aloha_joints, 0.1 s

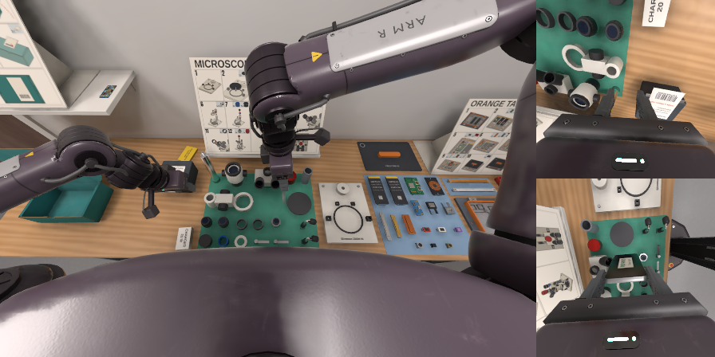R joints 122 13 -111 114 -74 24 97, 376 -43 247, 0 -14 -99, -100 0 0, 71. L joints 48 83 -59 132 -68 -17 135, 383 269 146, 26 -13 -96, -1 99 -14, 39. Torso joints 753. Base. Head 0 60. Camera 122 0 667, 50 0 -87, 0 -100 0
[0.834, 1.444, -1.028, 2.307, -1.195, -0.292, 2.361, 0.36, 2.126, 0.230, -1.929, 1.995, -1.297, 0.424, 1.689, 0.65, 0.753, 0.000, 0.000, 0.000, -0.002, 1.046]

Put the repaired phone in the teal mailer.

[0.833, 1.445, -1.028, 2.306, -1.193, -0.291, 2.360, 0.36, 2.127, 0.229, -1.928, 1.994, -1.298, 0.425, 1.689, 0.56, 0.753, -0.001, 0.026, 0.000, -0.003, 1.046]
